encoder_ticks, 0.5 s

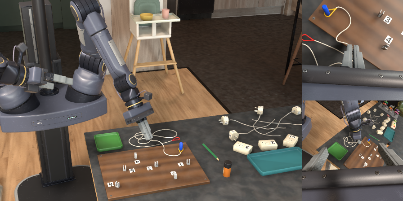R joints -11 29 -7 82 46 84 45, 465 -19 321, -22 87 -45, 81 42 41, 110. L joints -40 45 -59 122 130 8 72, 490 288 59, 51 22 -83, 39 -92 -1, 2. Torso joints 461. Camera 1646 -183 849, -82 34 -45, 38 92 1
1919,2379,1974,2986,2575,3002,2556,110,1588,2564,1377,3434,3532,2139,2864,2,461

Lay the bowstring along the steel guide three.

1919,2379,1974,2987,2575,3002,2556,110,1759,2569,1526,3270,3359,2185,2823,6,461
